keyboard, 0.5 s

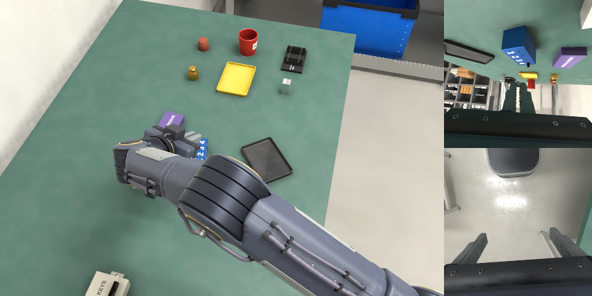R 515 707 561, 0 100 0, -99 0 15, 110. L -76 823 692, 44 55 72, -85 0 52, 5. Camera 1774, -1 78 63, 100 1 0

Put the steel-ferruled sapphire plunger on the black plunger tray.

L> d48 r6 w5 k15 e4 j12
